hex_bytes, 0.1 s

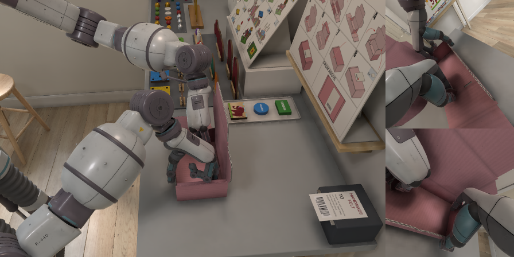R -16 729 596, -12 98 -15, 99 10 -11, 61, tips 21 1 152, 23 111 155, 9 53 89. L 12 751 773, 15 99 7, -7 -6 100, 0, tips 23 -43 154, 26 -61 153, 9 -55 79. Base. Camera 775, -2 67 74, 100 2 0

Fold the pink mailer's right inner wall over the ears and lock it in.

8067FF7DA7DB7EF80A84A80080080080080080080080080080E80A7FE8488077E8FFF800800800800800800800800800800800800
